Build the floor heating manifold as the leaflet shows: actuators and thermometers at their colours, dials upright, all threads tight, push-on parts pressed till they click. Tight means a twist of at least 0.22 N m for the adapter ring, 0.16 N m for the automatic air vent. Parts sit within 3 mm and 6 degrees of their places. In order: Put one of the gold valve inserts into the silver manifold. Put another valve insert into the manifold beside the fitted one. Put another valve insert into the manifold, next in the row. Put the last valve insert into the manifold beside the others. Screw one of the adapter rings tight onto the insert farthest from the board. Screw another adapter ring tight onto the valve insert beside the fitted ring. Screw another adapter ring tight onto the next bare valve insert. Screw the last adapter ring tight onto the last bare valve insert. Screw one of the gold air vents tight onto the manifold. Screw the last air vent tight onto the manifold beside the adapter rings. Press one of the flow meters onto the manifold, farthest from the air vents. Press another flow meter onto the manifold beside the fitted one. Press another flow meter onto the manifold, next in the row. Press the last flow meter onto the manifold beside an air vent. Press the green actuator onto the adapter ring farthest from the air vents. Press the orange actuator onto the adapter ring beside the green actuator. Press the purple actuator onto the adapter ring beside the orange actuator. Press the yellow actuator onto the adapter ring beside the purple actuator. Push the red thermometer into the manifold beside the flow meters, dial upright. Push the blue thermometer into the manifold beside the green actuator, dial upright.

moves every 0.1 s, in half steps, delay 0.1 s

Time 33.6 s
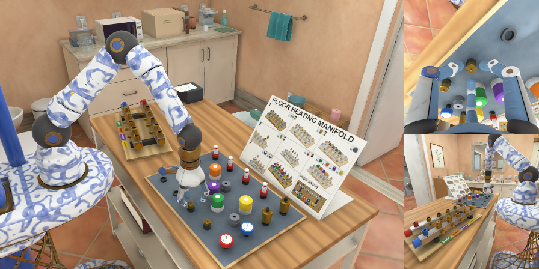C531 R491687449500600500558500581037t500474646i523513646m477513647e442568483

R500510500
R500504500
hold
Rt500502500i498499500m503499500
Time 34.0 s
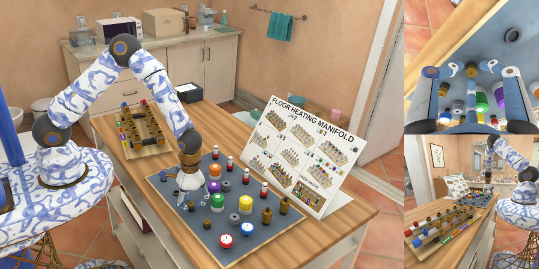C531 R491690449500600500558500581037t500474646i523513646m477513647e444570483

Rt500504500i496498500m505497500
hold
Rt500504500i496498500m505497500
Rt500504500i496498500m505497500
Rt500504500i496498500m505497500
